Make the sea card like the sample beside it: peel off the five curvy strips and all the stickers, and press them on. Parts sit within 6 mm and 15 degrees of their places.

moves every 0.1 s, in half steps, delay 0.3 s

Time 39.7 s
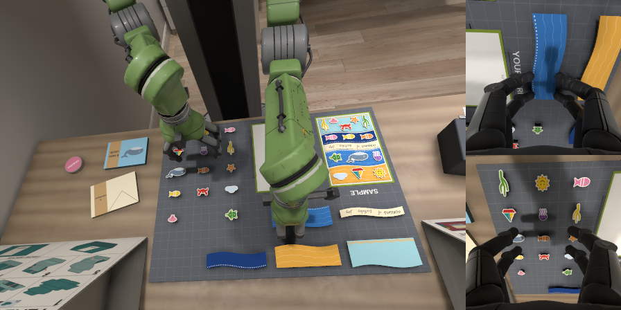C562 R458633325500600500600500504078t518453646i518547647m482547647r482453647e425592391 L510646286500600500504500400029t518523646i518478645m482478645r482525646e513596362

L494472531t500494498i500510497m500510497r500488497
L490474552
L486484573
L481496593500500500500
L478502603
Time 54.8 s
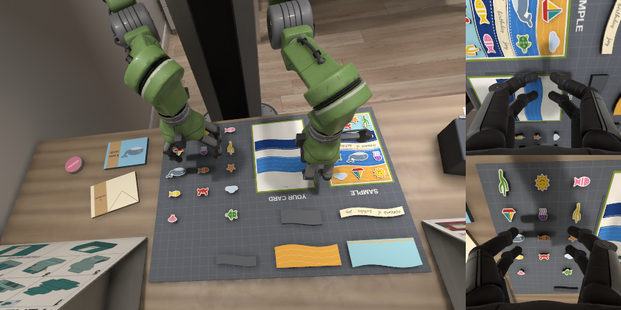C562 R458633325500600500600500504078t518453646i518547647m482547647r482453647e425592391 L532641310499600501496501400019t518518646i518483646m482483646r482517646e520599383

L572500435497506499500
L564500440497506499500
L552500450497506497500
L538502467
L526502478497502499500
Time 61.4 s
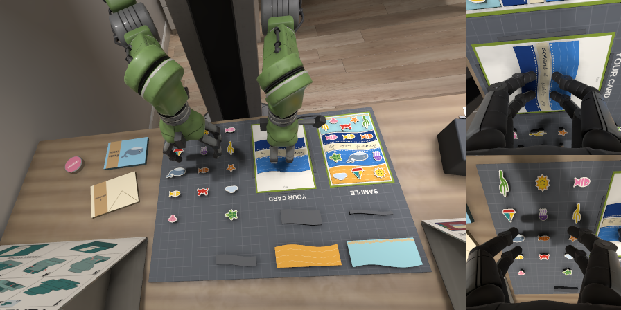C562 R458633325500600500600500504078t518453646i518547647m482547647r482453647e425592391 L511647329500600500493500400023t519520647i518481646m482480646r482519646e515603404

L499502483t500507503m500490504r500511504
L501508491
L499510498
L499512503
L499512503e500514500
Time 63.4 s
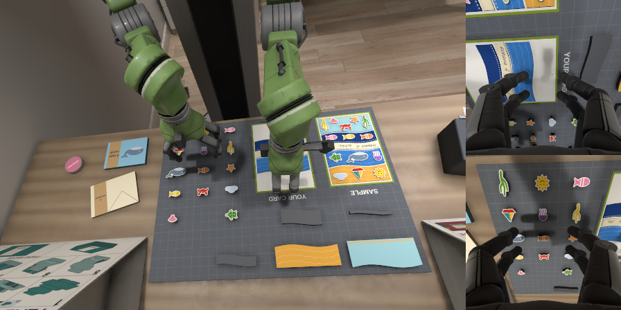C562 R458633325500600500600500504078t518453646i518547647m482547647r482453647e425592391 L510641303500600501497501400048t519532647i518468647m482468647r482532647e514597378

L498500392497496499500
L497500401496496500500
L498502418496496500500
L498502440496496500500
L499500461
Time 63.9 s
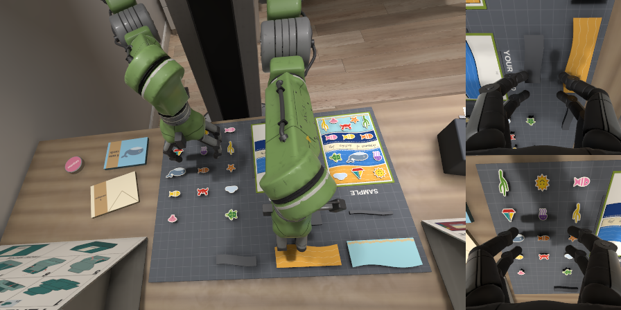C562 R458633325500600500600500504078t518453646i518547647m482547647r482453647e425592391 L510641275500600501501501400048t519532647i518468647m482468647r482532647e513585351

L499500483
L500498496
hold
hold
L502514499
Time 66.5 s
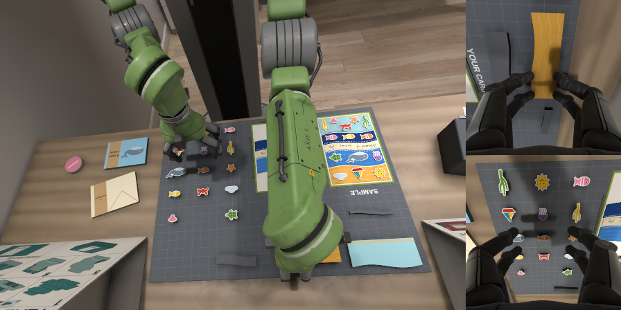C562 R458633325500600500600500504078t518453646i518547647m482547647r482453647e425592391 L510642268500600499503499400028t519522646i518477646m482478646r482525646e513583348

L481502608e497546590
L481506608e498540588
L482508597e499532579
L485510582
L489510561
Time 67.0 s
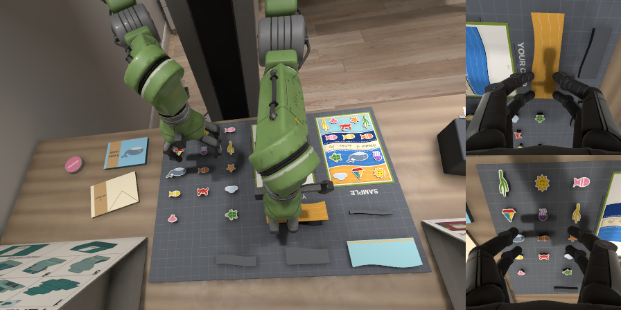C562 R458633325500600500600500504078t518453646i518547647m482547647r482453647e425592391 L506641293500600498503498400028t519522646i518478646m482478646r482525646e512595372

L491510541
L496506521
hold
hold
hold
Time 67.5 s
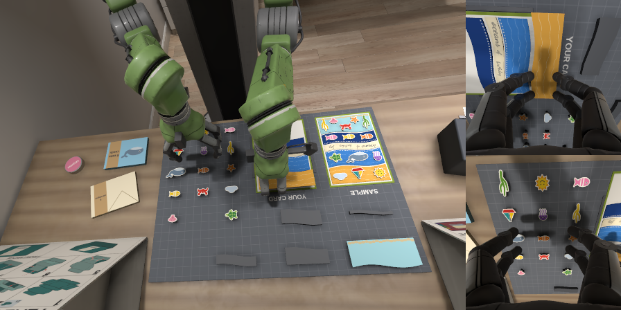C562 R458633325500600500600500504078t518453646i518547647m482547647r482453647e425592391 L503643309500600499503499400028t519522646i518478646m482478646r482525646e512600384

L500508500502500499500
L500518500
L498522501
L499520503498500501500
L501510502t500497499i500507498m500506498r500491498
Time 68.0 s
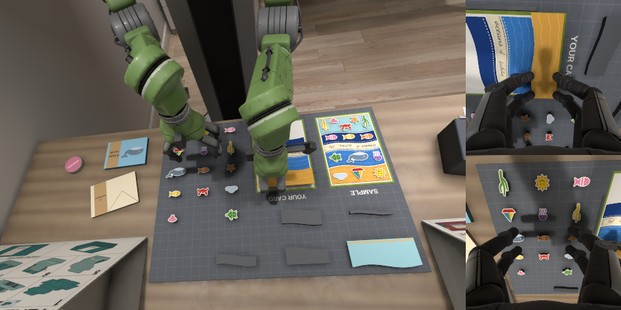C562 R458633325500600500600500504078t518453646i518547647m482547647r482453647e425592391 L503645309500600500503500400028t519522646i518478646m482478646r482525646e512600384

Lt500504500i500499500m500498500r500499500
Lt500508501i500493501m500493501r500505501
Lt500508501i500492501m500491501r500506500
Li500490501m500491501r500507501
L500504504i500490501m500491501r500505500
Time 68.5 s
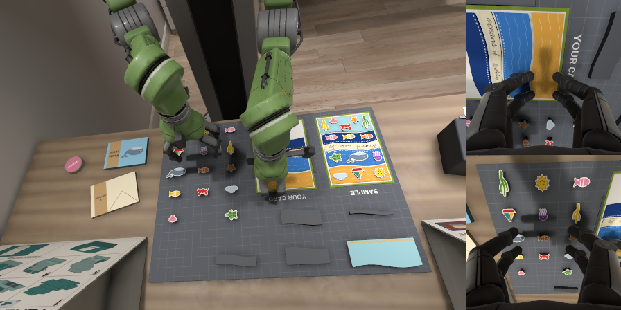C562 R458633325500600500600500504078t518453646i518547647m482547647r482453647e425592391 L503648309500600499503499400030t519524646i518477646m482477646r482525646e512601384

Lt500502500i500490501m500491501r500501500
Lt500502500i500490501m500491501
L501496506i500490502m500490502
L504488509i500490502m500490502
L518486523t500499500i500492501m500492501
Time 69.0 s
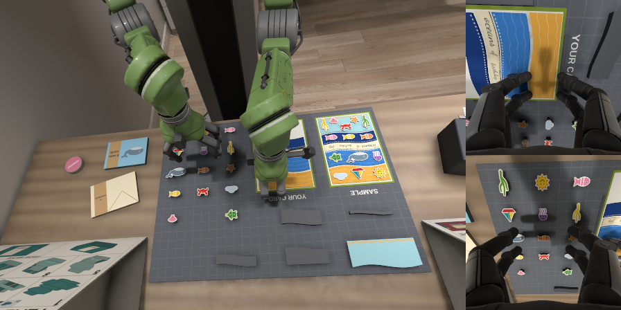C562 R458633325500600500600500504078t518453646i518547647m482547647r482453647e425592391 L503648309500600499503499400041t519530646i518473645m482473646r482531647e512601384

L535488535i500502500m500501500
L538496538i500505499m500505499
L533502532i500506499
L519508518
L507512506m500502500
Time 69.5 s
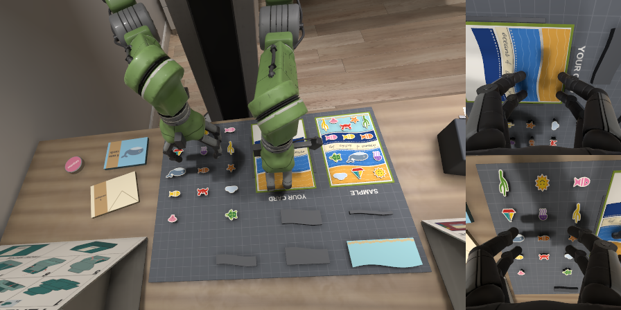C562 R458633325500600500600500504078t518453646i518547647m482547647r482453647e425592391 L509645315500600499503499400048t519530646i518466647m482466647r482531647e514601390

L498514501
L498512501
hold
hold
hold
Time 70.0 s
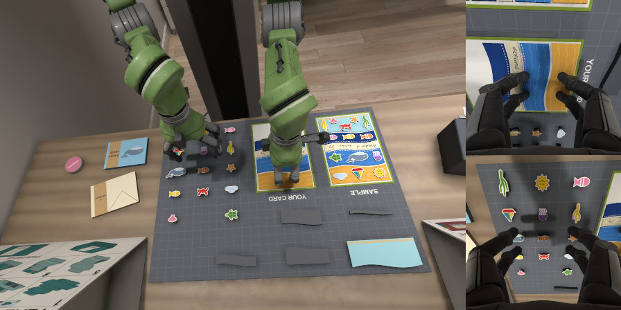C562 R458633325500600500600500504078t518453646i518547647m482547647r482453647e425592391 L511647317500600500503500400045t519530646i518469646m482468646r482530646e514602392

L499502503i500501501m500502500
L501494502t500504500i500497501m500499501r500503501
L506476493i500496501m500497501r500504501
L514462481i500496500m500497500r500504500
L526464465r500502500
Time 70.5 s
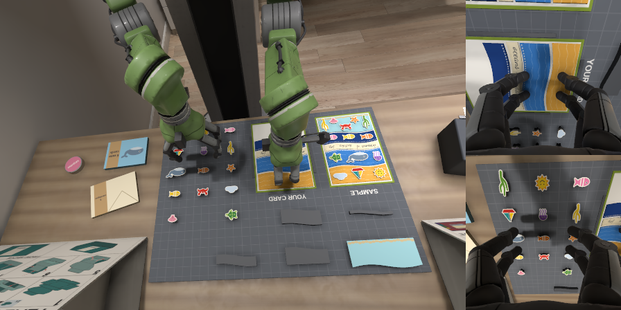C562 R458633325500600500600500504078t518453646i518547647m482547647r482453647e425592391 L511647317500600500503500400046t519531646i518469647m482469646r482531647e515602392

L540478451
L550488433
L557496424
L561498420
L561498420
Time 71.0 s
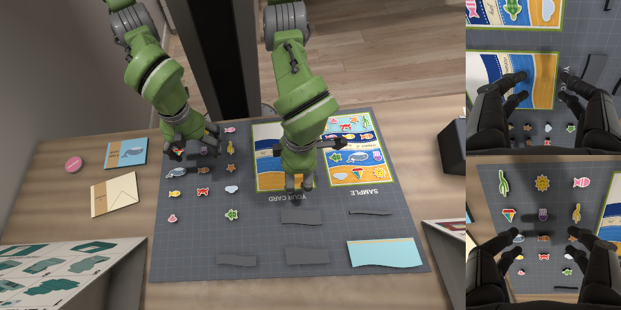C562 R458633325500600500600500504078t518453646i518547647m482547647r482453647e425592391 L519641306500600500503500400052t519534646i518465647m482466647r482534647e517597380

L561496420
L560498422
L561498420
L560500422
L553500430
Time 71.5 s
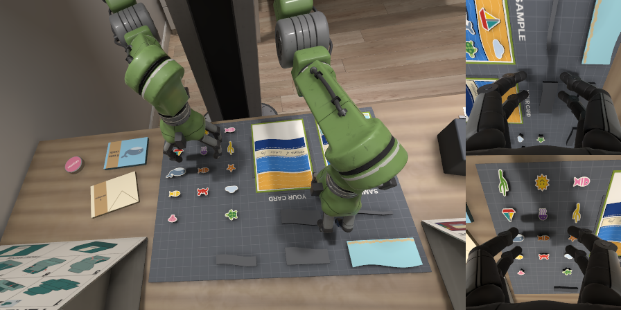C562 R458633325500600500600500504078t518453646i518547647m482547647r482453647e425592391 L535641284499600501503501400053t519534646i518465647m482466647r482535647e524590359

L544502440
L531500456
L521498474
L511500489
hold
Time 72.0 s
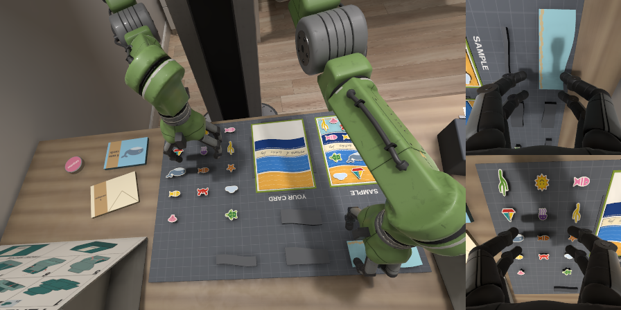C562 R458633325500600500600500504078t518453646i518547647m482547647r482453647e425592391 L548641267500600501503501400053t519534646i518465647m482466647r482535647e531576342

L498498501
hold
hold
L497498503
hold
L498504505
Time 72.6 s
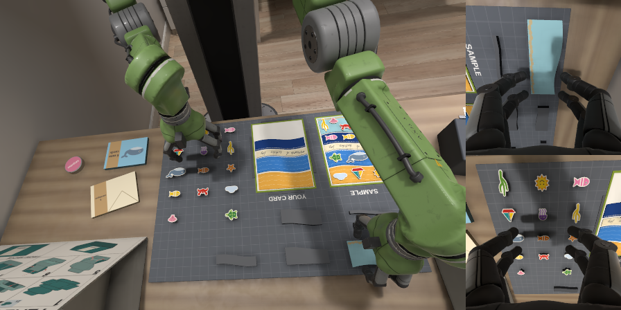C562 R458633325500600500600500504078t518453646i518547647m482547647r482453647e425592391 L550642265500600500503500400053t519534646i518465647m482466647r482535647e532574340

L496518506
L495526509
L496520506
L497512503
hold
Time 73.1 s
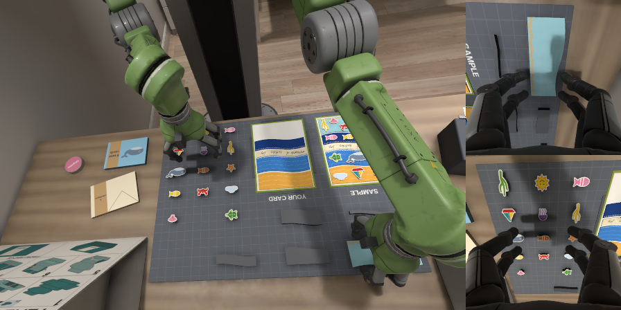C562 R458633325500600500600500504078t518453646i518547647m482547647r482453647e425592391 L549645266500600500503500400053t519534646i518465647m482466647r482535647e532575341

hold
Lt500498500i500503500m500503500r500497500
Lt500492500i500509500m500508500r500491500
Lt500488500i500512500m500512500r500487500
Lt500498500i500509500m500508500r500498499
Lt500499499i500504499m500504499r500495498
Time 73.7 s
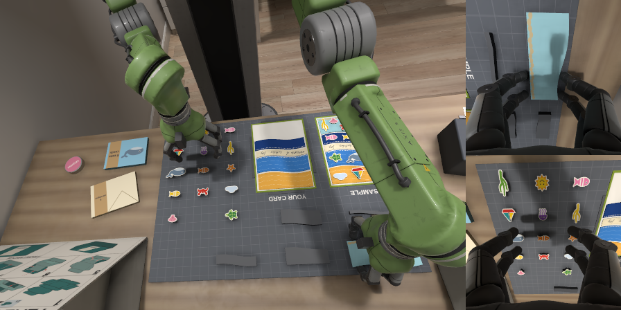C562 R458633325500600500600500504078t518453646i518547647m482547647r482453647e425592391 L549647266500600500503500400047t519532646i518468647m482469647r482532647e532576341

Lt500493498i500511497m500511497r500488497
Lt500491498i500512497m500511497r500486497
L499498503t500491498i500511497m500511497r500486497
L498492505i500512496m500512496r500485496
L492480517t500492498i500513496m500513496r500484496
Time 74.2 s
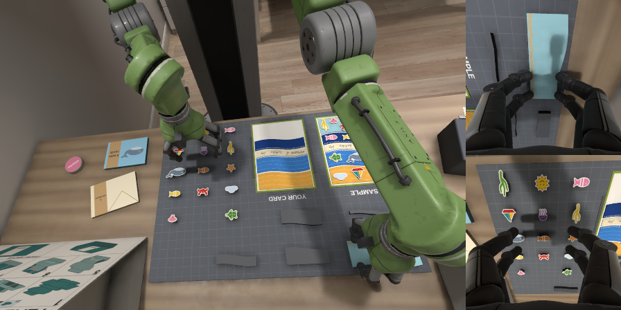C562 R458633325500600500600500504078t518453646i518547647m482547647r482453647e425592391 L549646266500600499503499400033t519524646i518475646m482476646r482527646e532575341

L484470529
L473476548
L462484564
L450492582
L444496593e468558579
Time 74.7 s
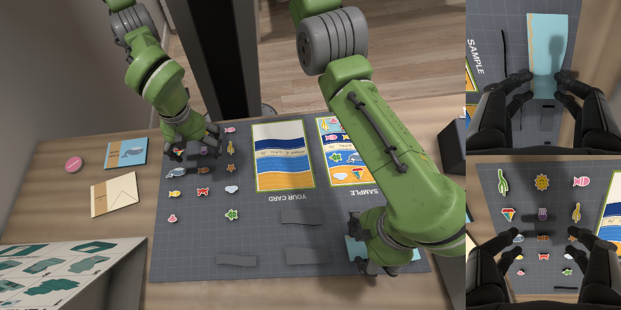C562 R458633325500600500600500504078t518453646i518547647m482547647r482453647e425592391 L547642271500600499503499400033t518524646i518476646m482476646r482527647e530581347

L442500599e467554581
L442500599
L442500599
L440502599
L441502597
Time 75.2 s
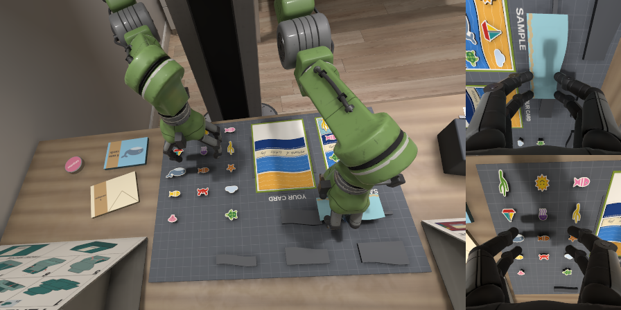C562 R458633325500600500600500504078t518453646i518547647m482547647r482453647e425592391 L533641294501600498503498400033t518524646i518476646m482476646r482527647e522596369

L440502599
L442500599
L442502599
L441504597
L443506596
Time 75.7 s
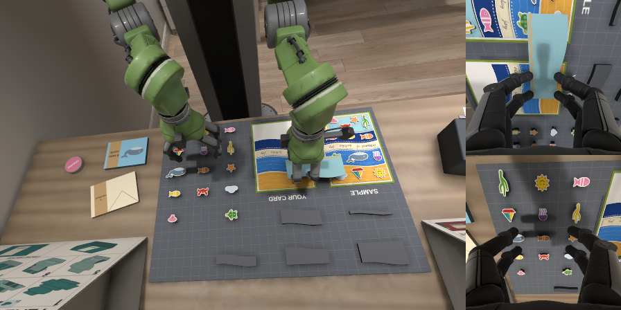C562 R458633325500600500600500504078t518453646i518547647m482547647r482453647e425592391 L518641319501600498503498400033t518524646i518476646m482476646r482527647e516601394

L448510587
L458512574
L467510555
L479508537
L489506520
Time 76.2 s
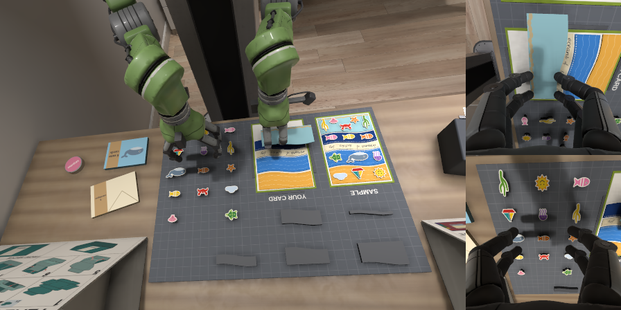C562 R458633325500600500600500504078t518453646i518547647m482547647r482453647e425592391 L504642342501600499503499400033t518524646i518476646m482476646r482527647e516601416

L494502507
Le501488497
hold
hold
L501510502500498500500
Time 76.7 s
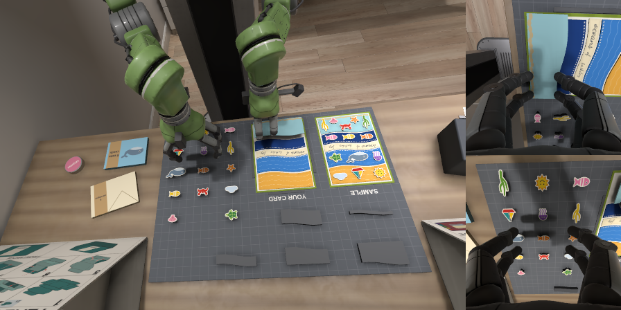C562 R458633325500600500600500504078t518453646i518547647m482547647r482453647e425592391 L501643347500600500503500400033t518524646i518476646m482476646r482527647e517600420

L501520502
L499524503
L499518503
L498510501t500496499i500508498m500508498r500489497
Lt500503500i500500499m500500499r500498499
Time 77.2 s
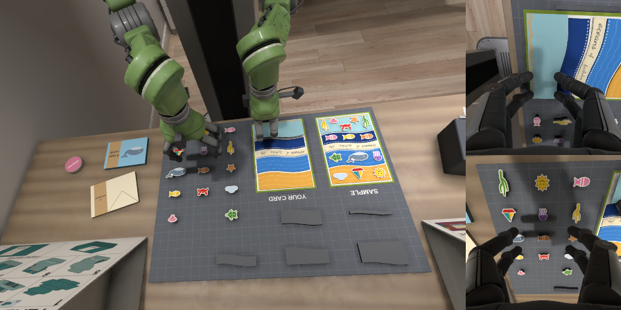C562 R458633325500600500600500504078t518453646i518547647m482547647r482453647e425592391 L501647347500600500504500400033t518524646i518476646m482476646r482527647e517601420

Lt500508500i500494500m500494500r500504500
Li500493500m500493500r500505500
L501504502t500508501i500492501m500492501r500506501
Lt500508502i500494501r500507502
Lt500509502i500494501r500507502
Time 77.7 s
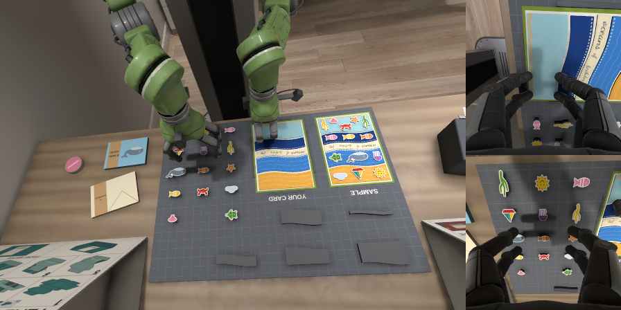C562 R458633325500600500600500504078t518453646i518547647m482547647r482453647e425592391 L501648347500600500504500400038t518526645i518472646m482472646r482527646e517602420

L500502500t500509502m500501500r500507501
L500496500t500510502i500493501m500501500r500508501
L503488497t500510502i500492501
L520486481t500510501i500496500r500507501
L538488467t500498500i500502500r500499500
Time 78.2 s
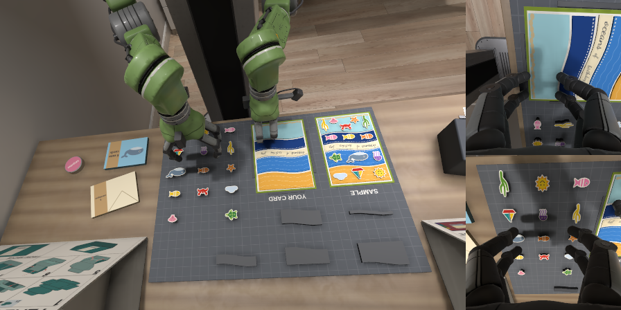C562 R458633325500600500600500504078t518453646i518547647m482547647r482453647e425592391 L501647347500600500504500400044t518529646i518468646m482468647r482531646e517602421

L541494463t500495499r500497500
L533502471i500503500r500496500
L520508485i500502500
L507510497t500499500
L501512502
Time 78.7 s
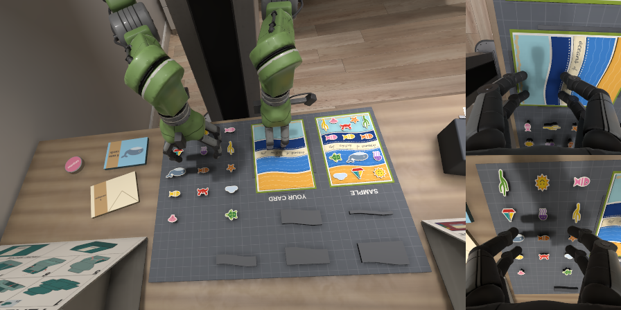C562 R458633325500600500600500504078t518453646i518547647m482547647r482453647e425592391 L509646340500600500504500400050t518533647i518467647m482468647r482534647e516602414

L499512503
hold
hold
R504502500t500504500i500497500m500497500r500503500 L499504503i500501500r500499500
R507504501t500509493i500492493m500492493r500508493 L498492501t500503500i500498500m500497500r500503500
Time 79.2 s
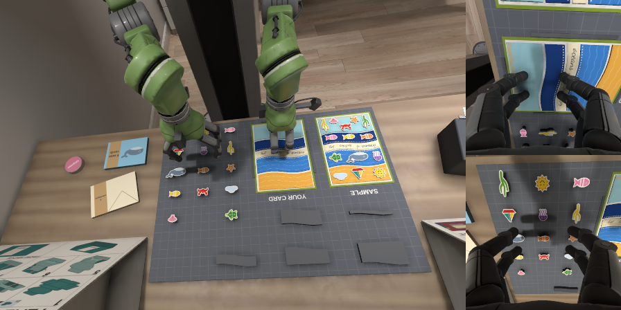C562 R458633325500600500600500504078t518453646i518547647m482547647r482453647e425592391 L510647339500600500504500400049t518532647i518467646m482468646r482532647e516603414

R512506502497500499500t500512488i500488487m500488487r500512487 L501470491t500509500i500491500m500490500r500509500
R516508502496500500500t500512485i500488485m500488485r500512485 L506450478t500513500i500486500m500486500r500515500
R519510505496500500500t500510490i500489490m500489490r500511490 L525446466m500489500r500511500
R522512506496500500500i500491496m500491496r500509496 L547454463t500506500
R526514504494500501500t500503499i500497499m500497499r500503499 L570464466i500498500
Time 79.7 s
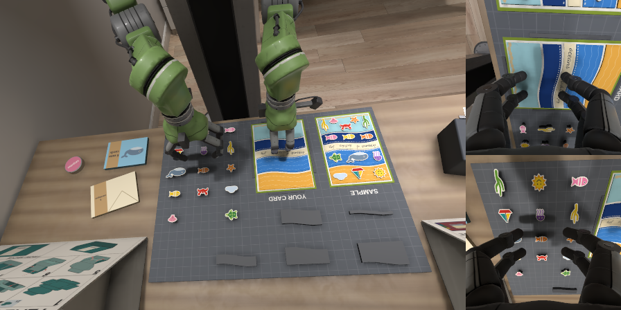C562 R461634325500600499600500504052t518466635i518534635m482534635r482466635e426593391 L511642336500600500504500400064t518540647i518460647m482460647r482540647e515600411

R526514504494500501500t500503500i500497500m500497500r500503500 L589474473
R526514504495500498500t500498504i500496499m500496499r500504499 L600484484
R524514505495500498500t500503501i500486495m500486495r500514495 L601492492
R524516505496500500500t500503499i500499500m500499500r500501500 L601498498
R524514505496500500500 L602500500
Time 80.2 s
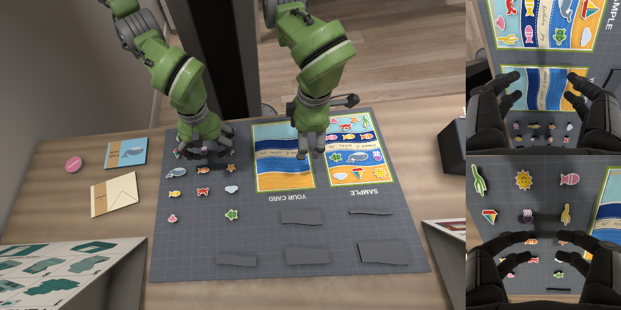C562 R467638326500600494600500504037t518472632i518526631m482526631r482474631e427597392 L530634328499600500504500400076t518546647i518454647m482454647r482546647e518595400

R526516504496500500500 L601498503
R523518503495500498500 L597498504
R520514502495500498500 L587500506
R517510504496500500500 L575500507
R512506503 L554498505
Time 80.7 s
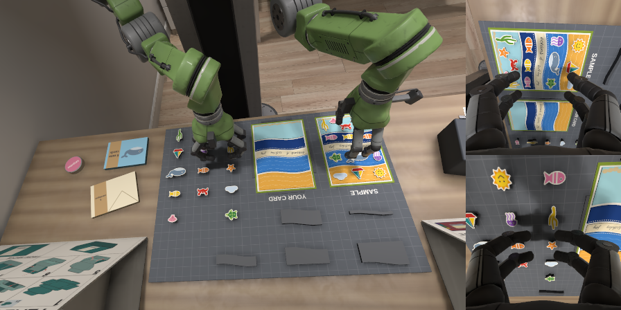C562 R474643326500600490600500504033t518475631i518524631m482524631r482476631e429600392 L557634328499600500504500400076t518546647i518454647m482454647r482546647e525596393

R508502503497500499500 L535498505
L516498502
L503498503
hold
Rt500502500i500497500m500497500r500503500
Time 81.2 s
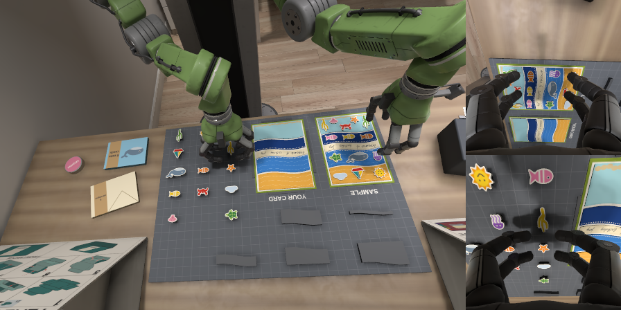C562 R477644326500599488600500504033t518475631i518524631m482524631r482476631e430601392 L570634329500600500504500400076t518546647i518454647m482454647r482546647e530596390

Rt500501499i500497499m500497499r500503499
Rt500507497i500488495m500488495r500512495
Rt500502500i500498500m500498500r500502500 Le497472503
Rt500505498i500492497m500492497r500508497 Le497472503
Rt500499502i500504503m500504503r500496503 Le497472503
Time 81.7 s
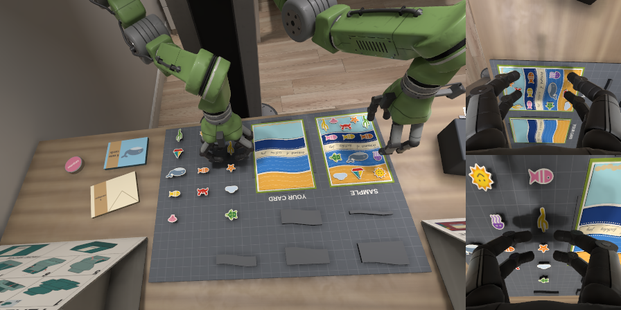C562 R477644326501599488600500504026t518478630i518520629m482520629r482480629e430601392 L570634329500600500504500400076t518546647i518454647m482454647r482546647e530596390

Le497472503
Le497472503
Le497472503
Ri500501500m500501500r500499500 Le497472503
Le497472503
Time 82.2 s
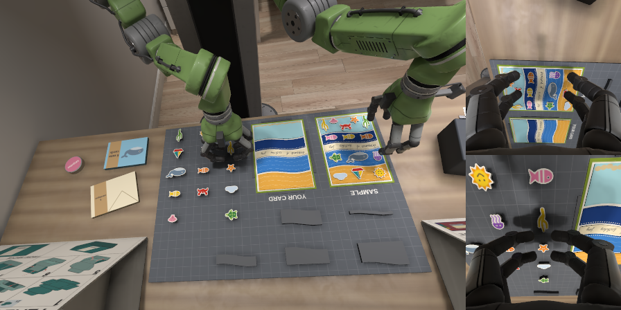C562 R477644326501599488600500504025t518480631i518520631m482520631r482480631e430601392 L570634329500600500504500400076t518546647i518454647m482454647r482546647e530596390

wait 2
R499512503
R499526503
R499530503
R498526501500500500500
R496520502
R497514503
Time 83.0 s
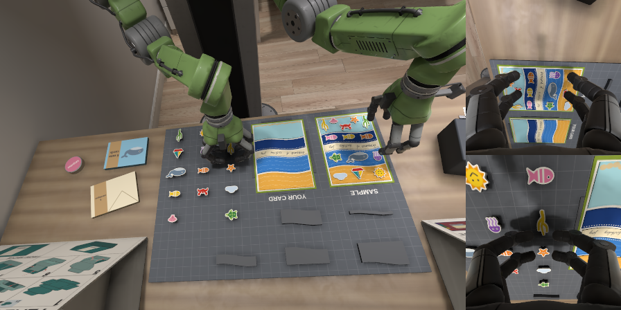C562 R477649326500599488600500504026t518479631i518521631m482521631r482479631e430603393 L570634329500600500504500400076t518546647i518454647m482454647r482546647e530596390

R499508503
R498504501
R498504501
hold
hold
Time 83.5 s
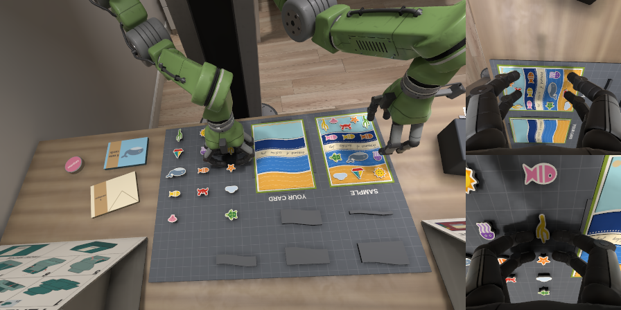C562 R477652326500599488600500504026t518479631i518521630m482521631r482479631e429604393 L570634329500600500504500400076t518546647i518454647m482454647r482546647e530596390

R498494501 L498498501
R499486503t500502501i500498501m500498500r500502500
R499486503t500502499i500497499m500496499r500504499
R499490503t500504498i500493497m500493497r500507497
Rt500501500i500499500m500499500r500501500
Ri500501501
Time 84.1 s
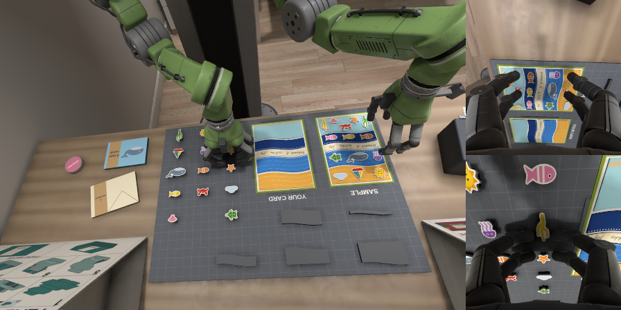C562 R477650326500599488600500504023t518480631i518519631m482519631r482481631e429603393 L570634329500600500504500400076t518546647i518454647m482454647r482546647e530596390

Rt500501501i500499502m500499502r500501502
Rt500504500i500496501m500496501r500504501
R498498501t500505500i500495500m500495500r500505500
Rt500505500i500495500m500495500r500505500
Rt500499500i500495500m500495500r500505500
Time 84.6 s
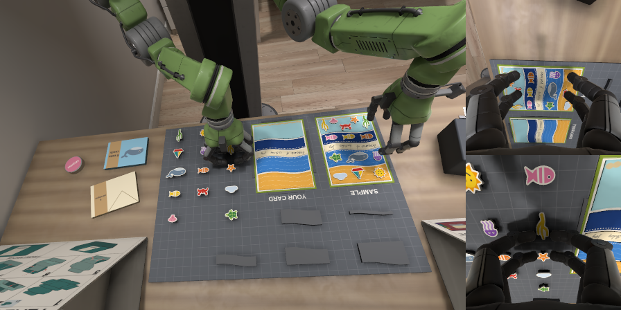C562 R477650327500599488600500504017t518483631i518516631m482516631r482484631e429603393 L570634329500600500504500400076t518546647i518454647m482454647r482546647e530596390

Ri500499500m500495500r500505500
Ri500500499m500495500r500505500
Rm500495500r500505500
Rt500502500i500497499m500499499r500501499
Rt500504498i500493497m500497497r500503497
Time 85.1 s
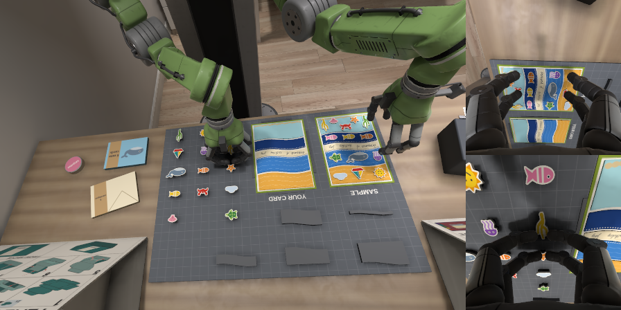C562 R477650326500599488600500504013t518484631i518513631m482508631r482492631e430603393 L570634329500600500504500400076t518546647i518454647m482454647r482546647e530596390

Rt500504498m500496497r500504497
Rt500505498i500491496m500495497r500505497
Rm500495497r500505497
R496494502t500506497i500490495m500494497r500506497
R502488506i500489494m500493496r500507496
R537480526t500507496
R572478548
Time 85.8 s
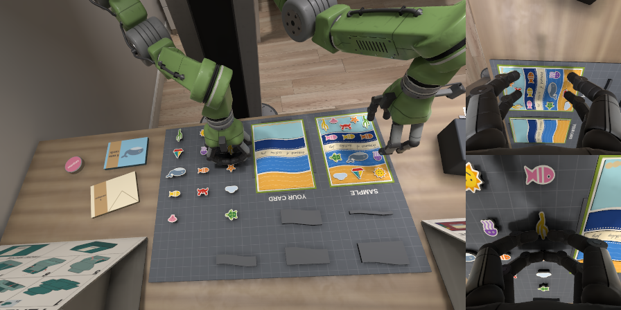C562 R477649326500599488600500504012t518486631i518513631m482506629r482494629e429603393 L570634329500600500504500400076t518546647i518454647m482454647r482546647e530596390

R591488561
R588500558
R555504537
R519502514
R499500503
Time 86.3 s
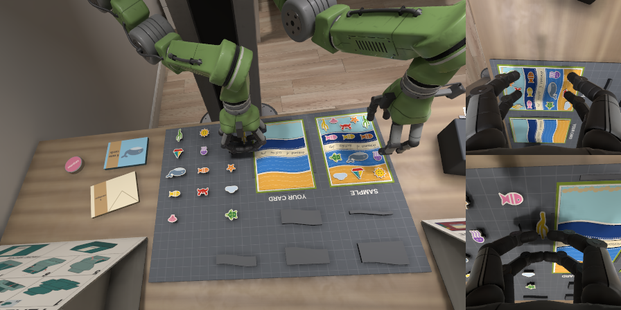C562 R492646336500599488600501503011t518486631i518513631m482506629r482494629e436602393 L570634329500600500504500400076t518546647i518454647m482454647r482546647e530596390

hold
hold
hold
R501510502500494500500
R503520503500490500500
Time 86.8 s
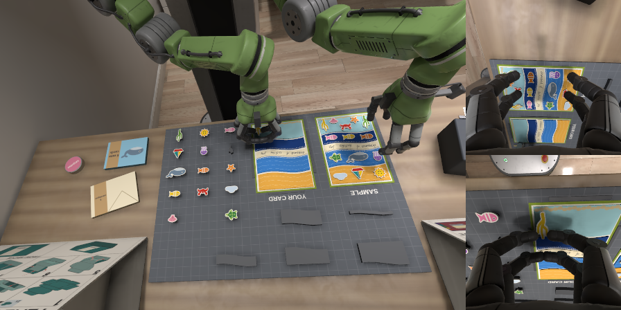C562 R497647339500599488600500503011t518486631i518513631m482506629r482494629e437602393 L570634329500600500504500400076t518546647i518454647m482454647r482546647e530596390

R502526504500492500500
R501522502
R498514501
Rt500505498i500492497m500495498r500505498
R498506501t500502499i500497499m500498499r500502499
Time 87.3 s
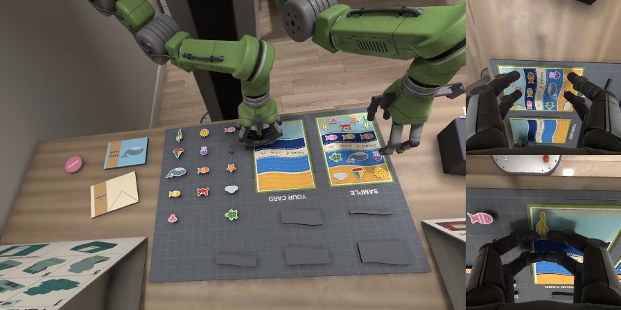C562 R498651339501599488600500508012t518485631i518513631m482506629r482494629e437603393 L570634329500600500504500400076t518546647i518454647m482454647r482546647e530596390

R498504501t500500501i500501500m500501500r500499500
Rt500499501
Rt500498501i500503501m500502500r500498500
Rt500497501i500503501m500502500r500498500
R497502503t500494501i500506501m500507500r500493500
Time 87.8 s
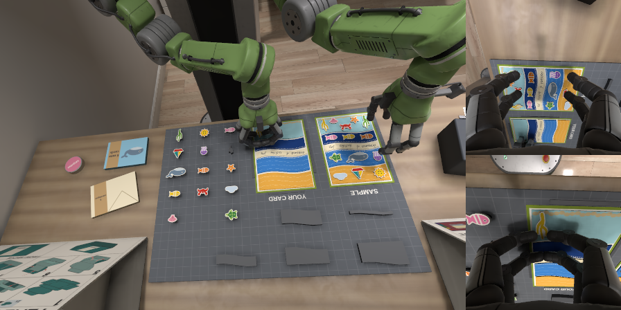C562 R498651339501599488600500509012t518485630i518513630m482507630r482493630e437603393 L570634329500600500504500400076t518546647i518454647m482454647r482546647e530596390

Ri500507500m500509500r500491500
Rt500495501i500507501m500508501
Ri500506501r500495501
R496496502t500497501
R496488502
